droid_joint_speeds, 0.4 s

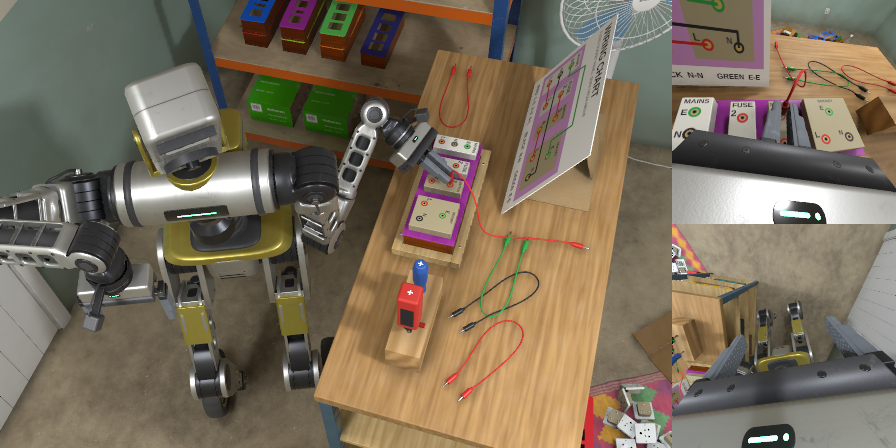R joints 135 31 -95 104 -48 98 -106, 330 -92 347, 0 0 -100, 0 -100 0, 110. L joints -10 -3 146 128 76 -108 131, -79 503 108, 52 69 -50, 80 -60 0, 10. Torso joints 413. Base. Camera 987 287 1505, -57 -2 -82, 7 99 -7

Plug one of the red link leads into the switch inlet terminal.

[0.00, -0.01, 0.00, -0.01, 0.00, 0.00, 0.00, 0.00, 0.07, 0.00, 0.01, -0.04, -0.06, 0.00, -0.11, 1.00, -0.001, 0.000, 0.000, 0.000]
